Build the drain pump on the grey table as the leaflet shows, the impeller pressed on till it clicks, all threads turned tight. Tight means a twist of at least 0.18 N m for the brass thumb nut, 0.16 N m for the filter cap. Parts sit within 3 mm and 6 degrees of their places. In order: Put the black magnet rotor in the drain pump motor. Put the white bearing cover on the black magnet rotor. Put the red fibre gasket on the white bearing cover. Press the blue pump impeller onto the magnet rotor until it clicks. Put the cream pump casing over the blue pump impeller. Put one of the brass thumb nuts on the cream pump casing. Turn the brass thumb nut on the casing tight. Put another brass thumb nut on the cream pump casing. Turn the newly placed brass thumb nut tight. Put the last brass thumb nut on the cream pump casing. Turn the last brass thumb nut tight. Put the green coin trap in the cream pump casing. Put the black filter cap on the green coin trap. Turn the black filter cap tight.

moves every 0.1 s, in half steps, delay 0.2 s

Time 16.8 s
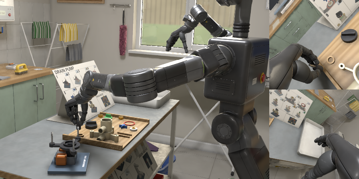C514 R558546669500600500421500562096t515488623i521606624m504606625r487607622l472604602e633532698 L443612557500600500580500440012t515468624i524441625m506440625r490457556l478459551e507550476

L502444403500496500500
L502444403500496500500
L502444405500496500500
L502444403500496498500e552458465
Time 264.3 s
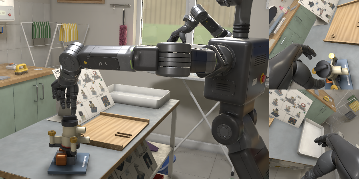C514 R558546669500600500421500562096t515488623i521606624m504606625r487607622l472604602e633533698 L444581508500600501551500414071t516496625i524411626m506410626r490459562l479460556e527530460

L510470475500460500500r500500502
L508474475500460500500r500501503
L508478477498460500500r500501501l501500501
L509480477500460500500r500501501
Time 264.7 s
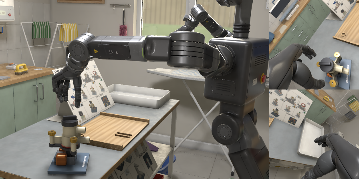C514 R558546669500600500421500562096t515488623i521606624m504606625r487607622l472604602e633533698 L446575502500600500573500431071t515496624i524410626m507411626r490459565l478460558e534523457

L510484475500462500500
L510484473500460500500l500501501
L510486475498460500500
L510484475500460500500
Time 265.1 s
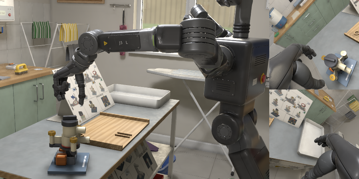C514 R558546669500600500421500562096t515488623i521606624m504606625r487607622l472604602e633533698 L448572497500600500589500454071t516496624i524410626m507411626r490460566l479461559e540515457

L510482473500462500500
L510482471500462500500
L511482467498462500500
L511480467500462500500
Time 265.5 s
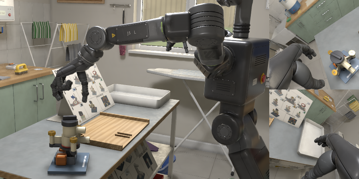C514 R558546669500600500421500562096t515488623i521606624m504606625r487607622l472604602e633533698 L450569491500600500598500480071t516496624i524410626m507411626r490460566l479461560e545506459

L510482471500470500500
L509486479500480500500
L506492489498490500500
hold
